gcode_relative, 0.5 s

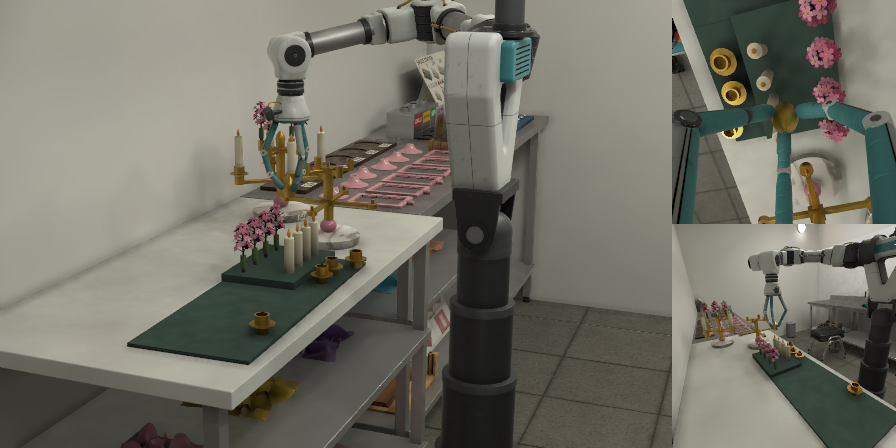R 513 -244 204, 1 1 -100, 76 -65 0, 23, tips 0 -17 199, 17 10 199, -15 8 199. Base. Camera -466 1800 728, 38 -89 -26, -92 -39 0

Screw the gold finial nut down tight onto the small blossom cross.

G91 G1 X9.6 Y-114.0 Z25.7 A0.1 B0.1 C4.2 S7.3
